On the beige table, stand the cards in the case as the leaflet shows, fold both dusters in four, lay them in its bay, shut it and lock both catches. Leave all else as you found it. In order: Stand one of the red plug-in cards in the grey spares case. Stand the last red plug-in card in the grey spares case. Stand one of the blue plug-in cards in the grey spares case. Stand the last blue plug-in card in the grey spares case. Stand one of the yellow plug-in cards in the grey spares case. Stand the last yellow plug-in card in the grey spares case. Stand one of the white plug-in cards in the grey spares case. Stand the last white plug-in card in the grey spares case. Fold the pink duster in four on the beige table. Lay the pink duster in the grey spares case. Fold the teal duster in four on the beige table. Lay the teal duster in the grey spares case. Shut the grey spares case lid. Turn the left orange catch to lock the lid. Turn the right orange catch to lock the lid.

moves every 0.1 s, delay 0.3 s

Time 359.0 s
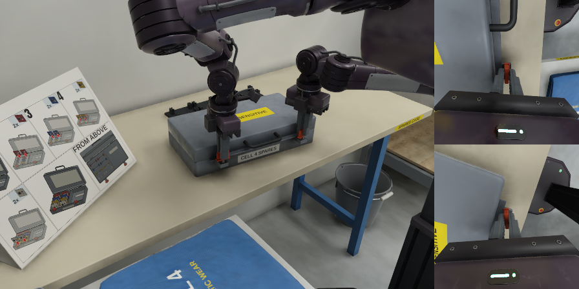C532 R564642495500600500579500439008e649596480 L506642465500600500543500410009e482538404

R502499499500490500500 L502499500500485500500
R502499499500490500500 L502499500500485500500e499498502
R502499499500489500500 L502499500500485500500
R502499499500489500500 L502499500500485500500
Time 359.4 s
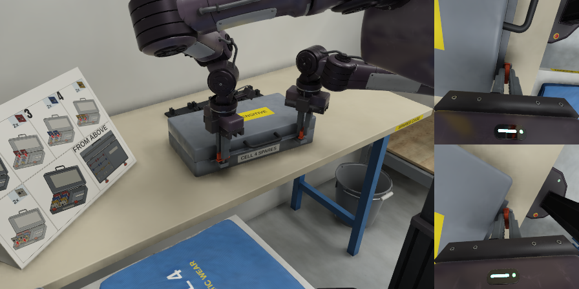C532 R564642495500600500588500453008e649596479 L506642465500600500562500422008e483538404

R502499499500490500500 L502499500500485500500
R502499499500489500500 L502499500500485500500
R502499499500489500500 L502499500500485500500
R502499499500489500500 L502499500500485500500
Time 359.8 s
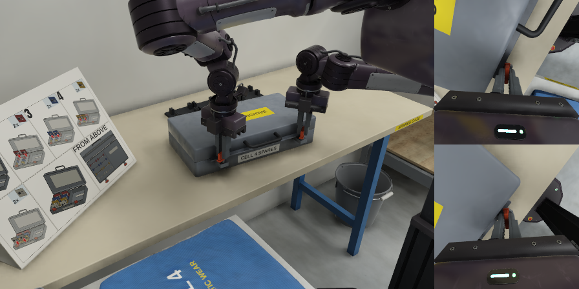C532 R564642495500600500595500467008e650597478 L506642465500600500579500438008e482538404

R502499499500489500500 L502499500500486501500
R502499499500490500500 L502499500500486501500
R502499499500490500500 L502499500500485500500
R502499499500489500500 L502499500500485500500
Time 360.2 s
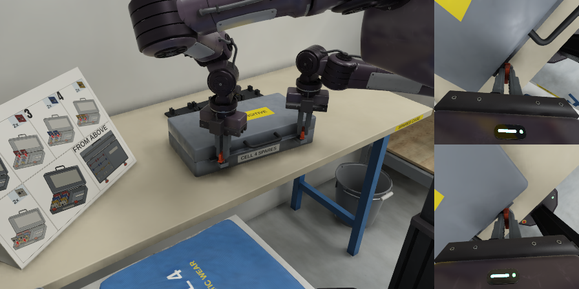C532 R563642495500600500599500484008e650597477 L506642465500600500591500458008e483538403

R503499499500489500500 L502499500500485500500
R503499499500489500500 L502499500500485500500
R503499499500489500500 L502499500500485500500
R503499499500490500500 L502499500500485500500
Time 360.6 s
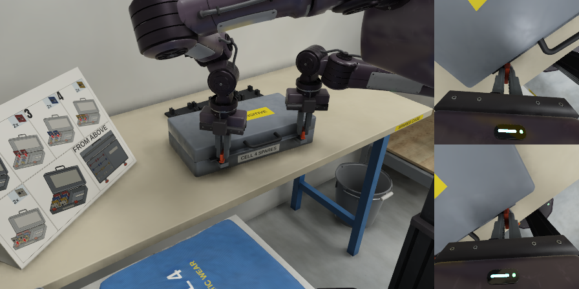C532 R563642495500600500600500499008e650597476 L506642465500600500598500480008e483539403

R503499499500490500500 L502499500500485500500
R503499499500489500500 L502499500500485500500
R503499499500489500500 L502499500500486500500
R503499499500489500500 L502499500500486500500
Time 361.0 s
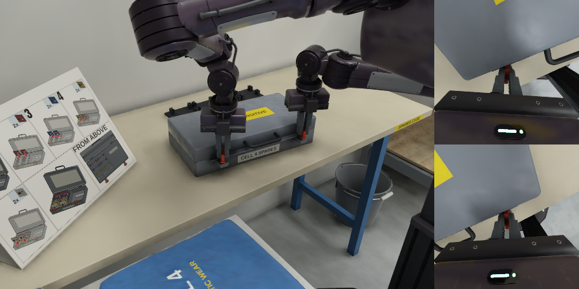C532 R563642495500600500599500515008e650597475 L506642465500600500600500503008e483540403

R503499499500489500500 L502499500500485500500e499498502
R503499499500490500500 L502499500500485500500
R503499499500490500500 L502499500500486500500
R503499499500492500500 L502499500500488500500
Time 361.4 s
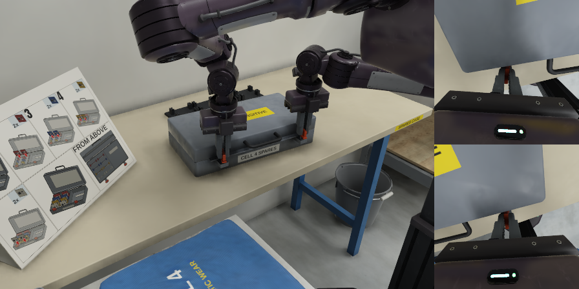C532 R563642495500600500595500532008e651597474 L506642465500600499597500526008e483540403

R503499499500494500500 L502499500500491501500
hold
hold
R503499499500500500520 L502499500501499500520
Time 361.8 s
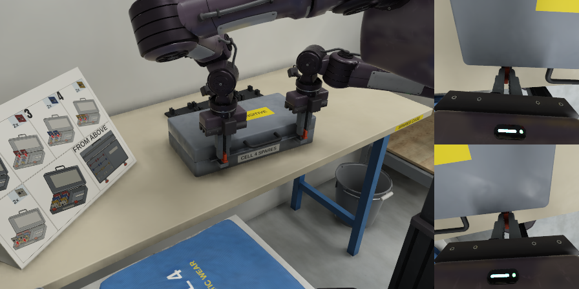C532 R563642495500600500590500544008e651597473 L506642465500600499589500545008e483540403

hold
hold
hold
hold
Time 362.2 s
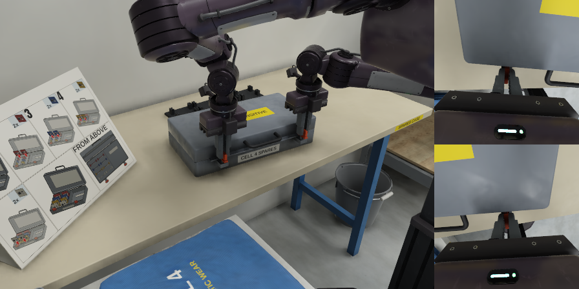C532 R563642495500600500589500546008e651597473 L506642465500600500589500546008e483540403

hold
L500500499
hold
hold
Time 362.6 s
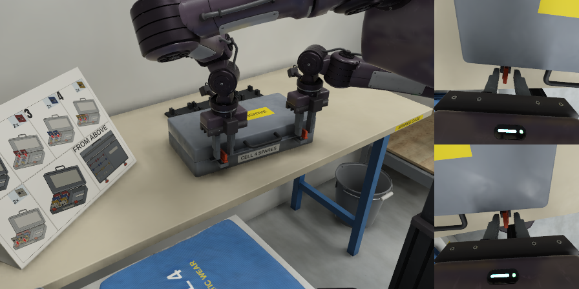C532 R564642495500600500589500546028e651597473 L506641465500600500588500547028e483540403

hold
R502496500501500501503 L502496499
R502493499501500501506 L502494499500500500504
R502489498501500501500 L502491499
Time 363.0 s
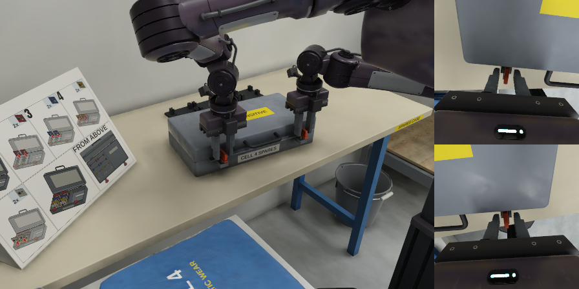C532 R564642495500600500589500546028e651597473 L506642465500600500588500547028e483540402

R502487499502500501509 L502489499500500500507
R503486499503500501500 L501488499
R504487499503500502505 L501488499500500501509
R506488500502500502500 L502488498
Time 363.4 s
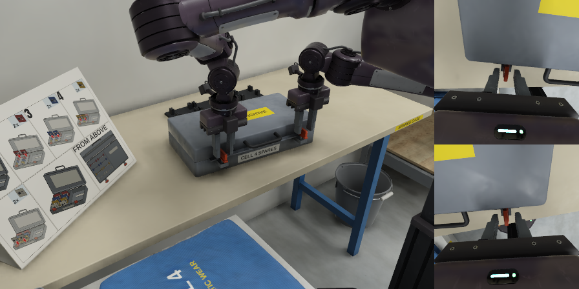C532 R564638495499600502589500546037e652597475 L506639465500600500588500547028e483538401

R509488501503500502509 L502488497499500500503
R514489502504499502500 L502489497
R520491505505499503509 L502490496501500500510
R524492507505500503500 L502489493503500502500
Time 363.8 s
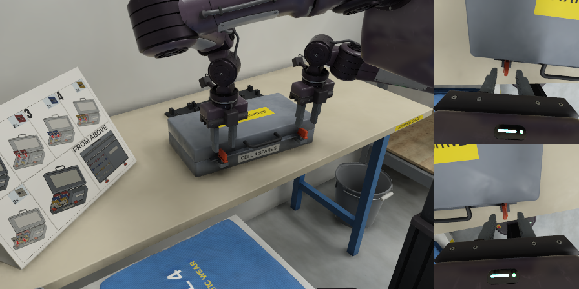C532 R566633495496600506589501546048e656597479 L506634464500600500588500547040e483537400

R525493507505500503509 L502487489505500504512
R525494507505500503500 L501487485507500504500
R525494507505500503509 L501489483507500504510
R525493507505500503500 L501490483507500504500
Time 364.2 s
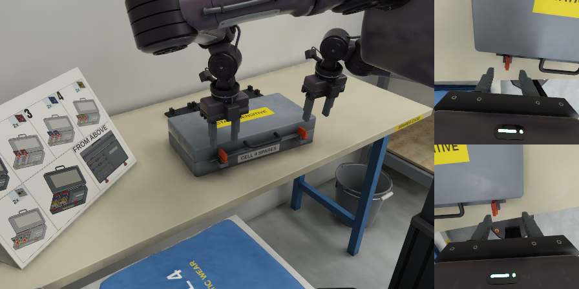C532 R574629497492599513589501546066e668594483 L506629462498600503588501547056e483534394

R525493508505500503509 L501490483507500504511
R525493508505500503500 L501489483507500504500
R523494508505500503500 L502489484507500504500
R514496504 L501493491504500503500
